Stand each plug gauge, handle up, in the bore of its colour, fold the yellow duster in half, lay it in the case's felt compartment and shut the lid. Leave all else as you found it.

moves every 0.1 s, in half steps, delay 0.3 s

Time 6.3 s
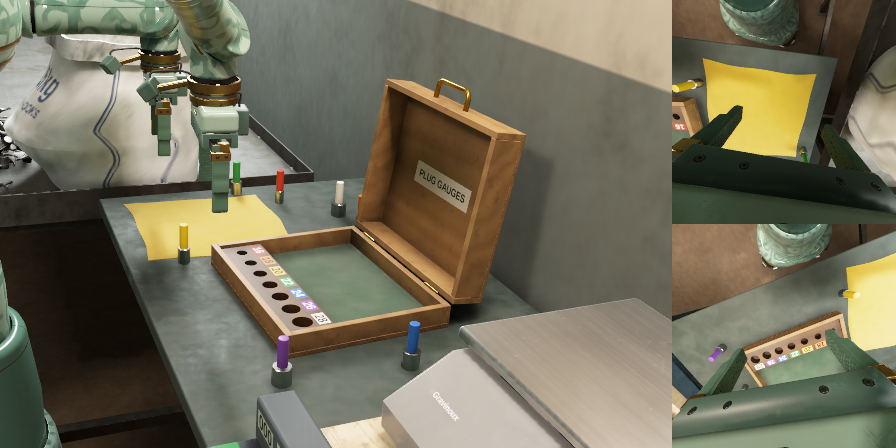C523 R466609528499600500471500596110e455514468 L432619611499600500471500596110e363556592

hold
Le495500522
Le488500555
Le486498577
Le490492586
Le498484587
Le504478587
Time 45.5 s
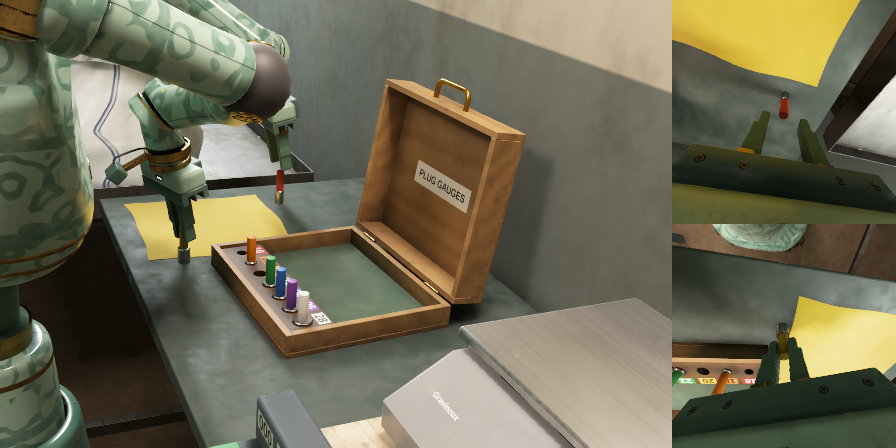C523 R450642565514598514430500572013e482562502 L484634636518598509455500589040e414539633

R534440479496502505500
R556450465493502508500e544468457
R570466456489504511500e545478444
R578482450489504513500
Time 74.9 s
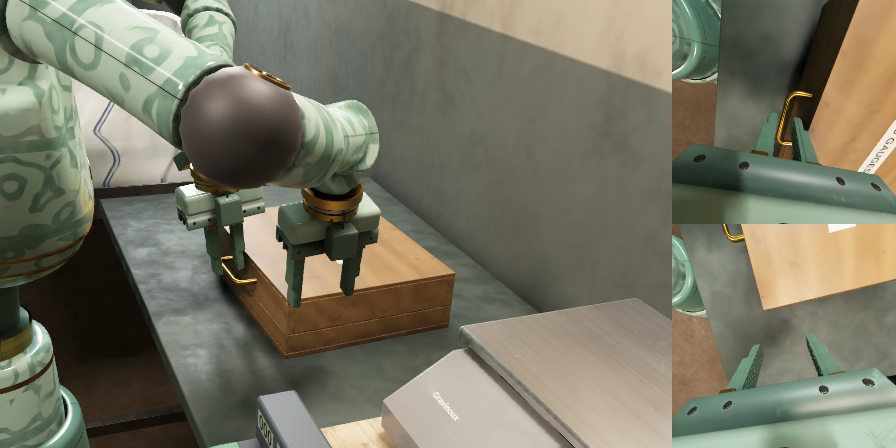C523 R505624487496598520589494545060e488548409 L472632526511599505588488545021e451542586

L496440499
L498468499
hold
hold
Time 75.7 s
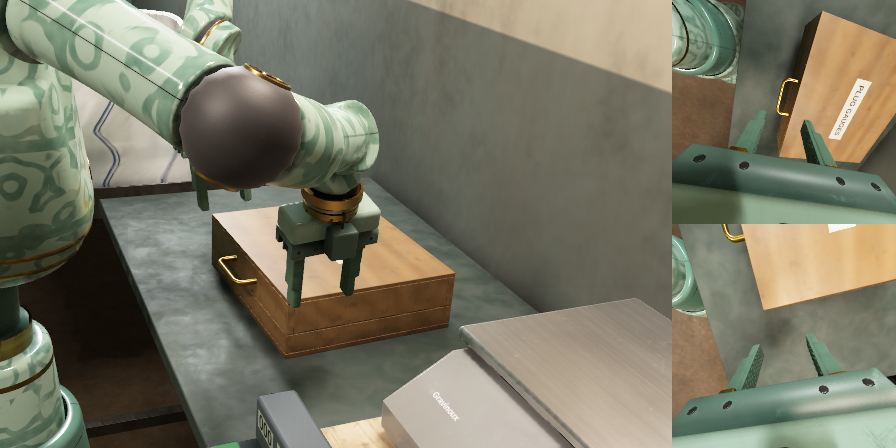C523 R505624487496598520589494545060e488548409 L471610526511599505588488545050e451528588

hold
hold
hold
hold
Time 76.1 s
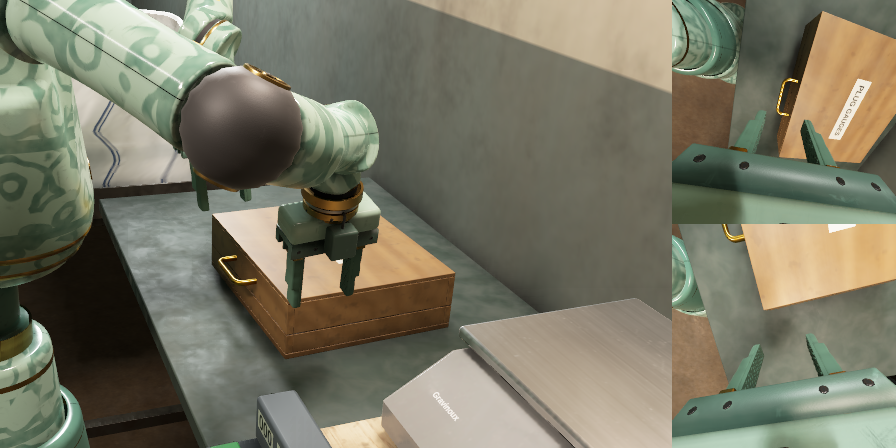C523 R505624487496598520589494545060e488548409 L471611526511599505588488545050e451528588

hold
hold
hold
hold
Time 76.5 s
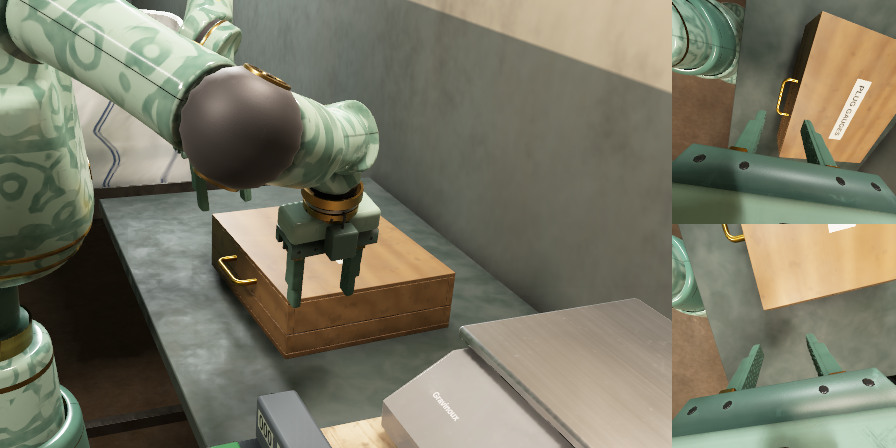C523 R505624487496598520589494545060e488548409 L471611526511599505589488545050e451528588

done
